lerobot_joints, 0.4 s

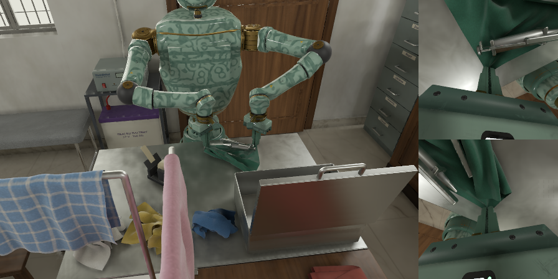R joints 81 11 -98 103 100 -100 79, 383 14 18, 0 1 -100, 71 -71 -1, 2. L joints 104 50 -126 123 94 -72 53, 384 229 17, 0 0 -100, -69 -73 0, 3. Torso joints 291. Base. Camera 1381 25 769, -81 0 -59, 3 100 -3
{"right_j1.pos": 81.0, "right_j2.pos": 11.3, "right_j3.pos": -97.5, "right_j4.pos": 102.5, "right_j5.pos": 100.4, "right_j6.pos": -99.6, "right_j7.pos": 79.1, "right_grip.pos": 2, "left_j1.pos": 103.6, "left_j2.pos": 50.0, "left_j3.pos": -125.6, "left_j4.pos": 122.9, "left_j5.pos": 93.7, "left_j6.pos": -72.5, "left_j7.pos": 52.8, "left_grip.pos": 2, "t1.pos": 291.2, "forward.pos": 0.0, "left.pos": 0.0, "turn_left.pos": 0.0}

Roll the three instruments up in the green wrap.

{"right_j1.pos": 81.1, "right_j2.pos": 11.0, "right_j3.pos": -97.9, "right_j4.pos": 102.1, "right_j5.pos": 100.6, "right_j6.pos": -100.1, "right_j7.pos": 79.5, "right_grip.pos": 4, "left_j1.pos": 103.4, "left_j2.pos": 49.6, "left_j3.pos": -125.8, "left_j4.pos": 122.6, "left_j5.pos": 93.6, "left_j6.pos": -72.8, "left_j7.pos": 53.2, "left_grip.pos": 4, "t1.pos": 291.2, "forward.pos": 0.0, "left.pos": 0.0, "turn_left.pos": 0.0}
